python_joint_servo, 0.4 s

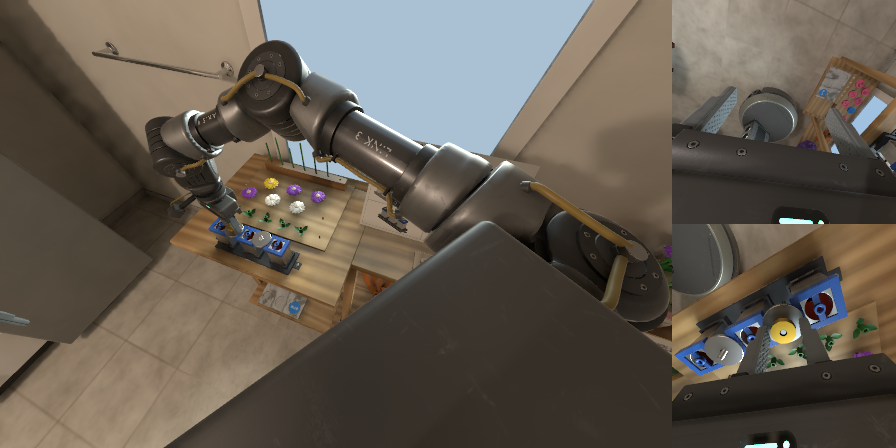R joints 100 -10 -126 62 -60 26 -126, 593 -1 120, 0 0 -100, 93 37 0, 37. L joints 120 55 -129 106 -73 12 -1, 481 441 202, 0 0 -100, 68 -74 0, 110. Torso joints 807. Base. Head -34 54. Camera 111 -40 644, 49 -33 -81, -56 -83 0
right.servo_j([1.749, -0.178, -2.200, 1.085, -1.044, 0.451, -2.195])
right.gripper.move(0.037)
left.servo_j([2.102, 0.968, -2.246, 1.846, -1.276, 0.216, -0.019])
left.gripper.move(0.110)
torso.move(0.807)
base.move(0.000, 0.000, 0.000)
head.move(-0.589, 0.940)

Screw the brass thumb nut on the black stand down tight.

right.servo_j([1.778, -0.185, -2.264, 1.112, -0.969, 0.497, -2.647])
right.gripper.move(0.014)
left.servo_j([2.103, 0.968, -2.245, 1.847, -1.277, 0.217, -0.018])
